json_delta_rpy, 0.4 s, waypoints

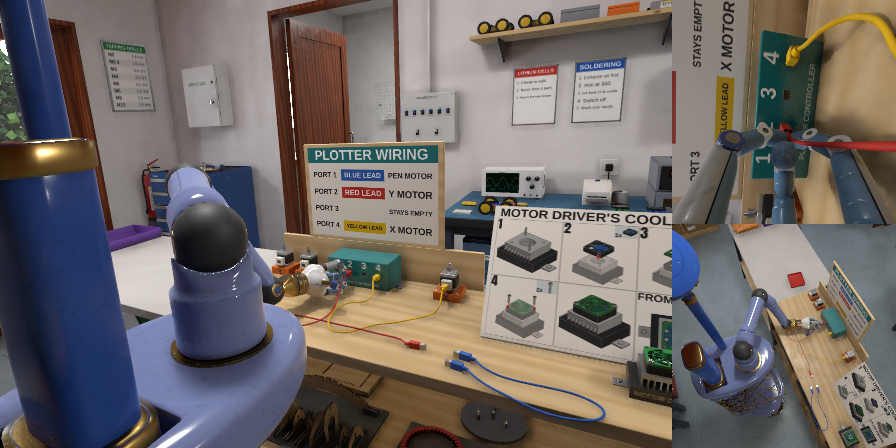R 626 104 49, 95 -30 -12, 1 39 -92, 10, tips 0 -5 137, 4 13 142, 18 -10 95. Base. Camera -373 -489 485, 83 51 -24, 51 -86 -6

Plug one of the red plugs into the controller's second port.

{"arm": {"position": {"x": -2.7, "y": 0.5, "z": 0.2}, "grip": 0.00, "thumb": {"thumb_x": 0.0, "thumb_y": 0.8, "thumb_z": -0.8}, "index": {"index_x": -1.8, "index_y": -9.5, "index_z": -5.5}, "middle": {"middle_x": -0.3, "middle_y": -0.4, "middle_z": -0.3}}, "base": {"forward": -0.4, "left": 0.0, "turn_left": 0.0}}
